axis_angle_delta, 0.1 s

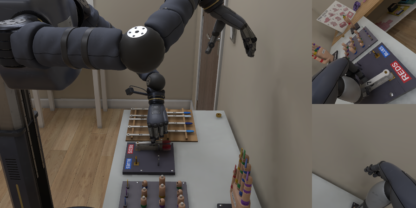R 608 -50 425, 0 0 -100, 100 0 0, 96, tips 15 -12 123, 21 106 124, 4 106 125, -13 107 122, -28 104 102. L 383 38 45, 4 -8 -100, -6 99 -9, 1, tips 15 -35 124, 16 -59 126, 7 -43 72, -10 -41 64, -22 -39 58. Camera 449 -951 699, -5 89 -45, 100 6 0

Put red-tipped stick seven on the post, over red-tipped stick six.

right position: 0.0 0.0 0.0; rotation: -0.06 -0.01 -1.00 0.1
left position: 0.1 -0.2 -0.1; gripper: 0.0; thumb: 0.0 -0.2 0.0; index: 0.0 0.1 -0.1; middle: 0.0 0.0 0.0; ring: 0.0 0.0 0.0; little: 0.0 0.0 0.0
